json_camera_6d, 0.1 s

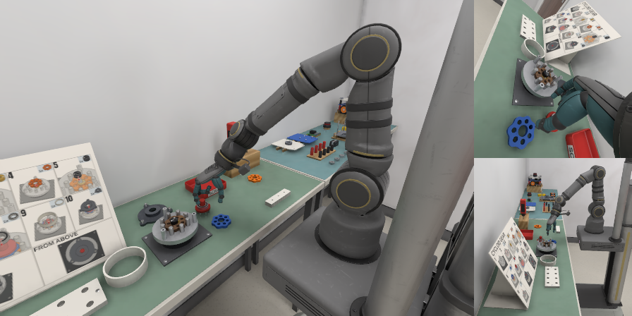R -81 122 640, 2 92 40, -99 6 -8, 34, tips 12 7 105, 12 70 106, 6 36 62. Base. Camera 453, -1 -92 -39
{"arm": {"position": [-0.081, 0.122, 0.640], "rotation": [0.099, 0.395, -0.913, -0.995, 0.056, -0.084], "gripper": 0.034, "thumb": [0.012, 0.007, 0.105], "index": [0.012, 0.070, 0.106], "middle": [0.006, 0.036, 0.062]}, "base": [0.000, 0.000, 0.000]}

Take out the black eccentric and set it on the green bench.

{"arm": {"position": [-0.114, 0.122, 0.622], "rotation": [-0.067, 0.399, -0.915, -0.998, -0.009, 0.069], "gripper": 0.030, "thumb": [0.012, 0.008, 0.105], "index": [0.012, 0.068, 0.106], "middle": [0.006, 0.036, 0.062]}, "base": [0.000, 0.000, 0.000]}
